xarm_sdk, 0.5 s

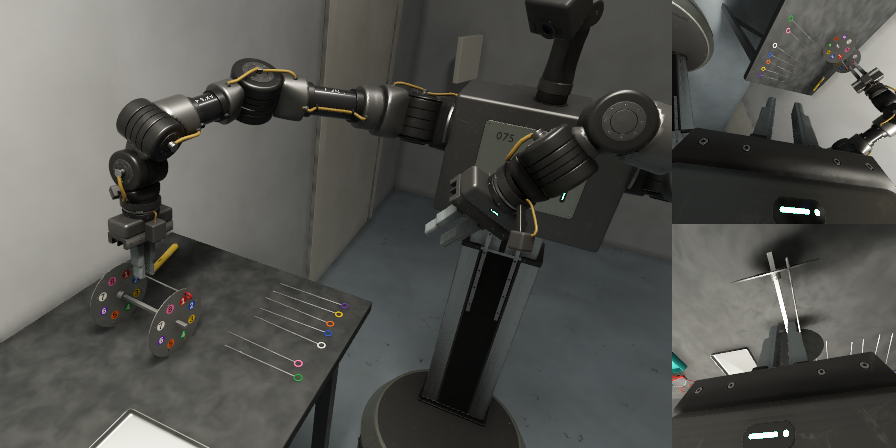R 573 -624 1006, 10 0 -99, -99 6 -10, 12. L 456 -107 1198, -11 -61 -78, 37 -76 54, 24. Camera 1127 -26 1576, -81 -31 -50, -41 91 9
right.set_servo_cartesian([573.4, -623.8, 1006.0, -174.3, 0.2, -93.4])
right.set_gripper_position(90)
left.set_servo_cartesian([456.0, -107.2, 1197.9, 145.6, 18.4, 14.1])
left.set_gripper_position(182)

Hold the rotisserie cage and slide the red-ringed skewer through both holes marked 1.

right.set_servo_cartesian([568.5, -618.8, 1020.4, -174.3, 0.2, -93.4])
right.set_gripper_position(399)
left.set_servo_cartesian([456.2, -107.4, 1197.9, 145.6, 18.4, 14.1])
